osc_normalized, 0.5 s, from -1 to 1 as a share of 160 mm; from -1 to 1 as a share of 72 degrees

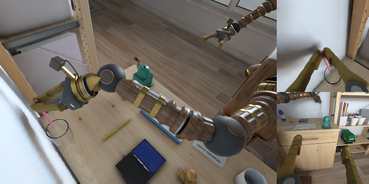R 405 -58 119, 13 98 -14, 95 -16 -25, 100. L 481 825 233, 52 77 -38, 82 -57 -3, 5. Camera 142 822 596, 42 -48 -77, -69 -72 8

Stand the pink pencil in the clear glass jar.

[0.000, 0.000, 0.000, 0.000, 0.000, 0.000, -1.00, 0.119, -0.097, -0.340, 0.086, 0.122, 0.000, 1.00]
